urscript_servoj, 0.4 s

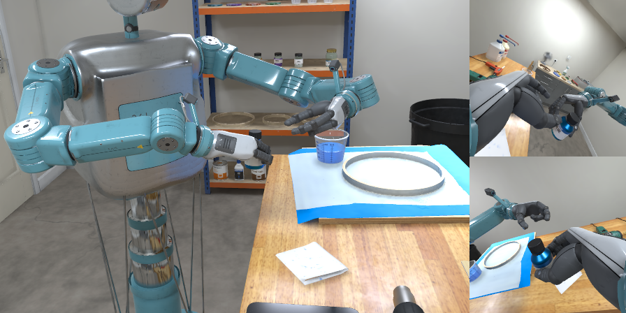R joints 78 30 -74 85 106 -39 34, 519 37 262, -37 75 -56, 90 44 0, 35, tips 15 21 124, 20 71 125, 4 71 125. L joints 72 31 -48 57 129 -70 9, 572 107 324, -47 -84 -26, -87 49 0, 28, tips 15 -17 124, 15 -77 125, 6 -44 74. Torso joints 396. Camera 1312 -590 660, -75 54 -37, 60 80 -4
servoj([1.3694, 0.5193, -1.2900, 1.4922, 1.8571, -0.6834, 0.5944]) # right
rq_move(163) # right
set_thumb([0.015, 0.021, 0.124]) # right
set_index([0.020, 0.071, 0.125]) # right
set_middle([0.004, 0.071, 0.125]) # right
servoj([1.2564, 0.5331, -0.8443, 0.9897, 2.2539, -1.2159, 0.1645]) # left
rq_move(179) # left
set_thumb([0.015, -0.017, 0.124]) # left
set_index([0.015, -0.077, 0.125]) # left
set_middle([0.006, -0.044, 0.074]) # left
set_torso([0.396])

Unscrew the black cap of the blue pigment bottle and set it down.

servoj([1.3135, 0.2961, -1.1086, 1.0211, 2.1501, -1.0252, 0.1123]) # right
rq_move(202) # right
set_thumb([0.019, 0.061, 0.109]) # right
set_index([0.020, 0.044, 0.116]) # right
set_middle([0.005, 0.056, 0.120]) # right
servoj([1.2563, 0.5335, -0.8443, 0.9915, 2.2538, -1.2154, 0.1654]) # left
set_middle([0.006, -0.044, 0.075]) # left
